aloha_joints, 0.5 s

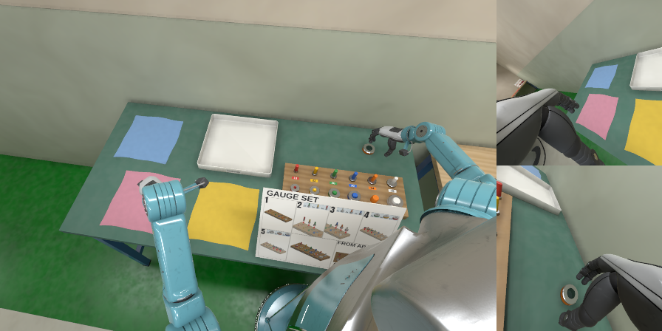R joints -29 43 39 70 74 -44 -35, 225 -680 933, 0 0 -100, 95 -32 0, 66, tips 15 6 124, 21 87 125, 4 87 125. L joints 50 1 -29 91 7 -101 29, 559 83 1191, 0 0 -100, -100 0 0, 96, tips 15 12 123, 21 -106 124, 4 -106 125. Torso joints 499. Base. Camera 201 138 1834, 35 -38 -86, -75 -66 -2
[0.879, 0.018, -0.503, 1.582, 0.118, -1.756, 0.512, 1.00, 0.015, 0.012, 0.123, 0.021, -0.106, 0.124, 0.004, -0.106, 0.125, -0.504, 0.755, 0.684, 1.221, 1.288, -0.771, -0.615, 0.69, 0.015, 0.006, 0.124, 0.021, 0.087, 0.125, 0.004, 0.087, 0.125, 0.499, 0.000, 0.000, 0.000]

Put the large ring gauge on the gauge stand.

[0.878, 0.018, -0.503, 1.583, 0.118, -1.757, 0.512, 1.00, 0.015, 0.012, 0.123, 0.021, -0.106, 0.124, 0.004, -0.106, 0.125, -0.313, 0.780, 0.561, 1.076, 1.027, -0.684, -0.267, 0.69, 0.015, 0.006, 0.124, 0.021, 0.087, 0.125, 0.004, 0.087, 0.125, 0.499, 0.000, 0.000, 0.000]
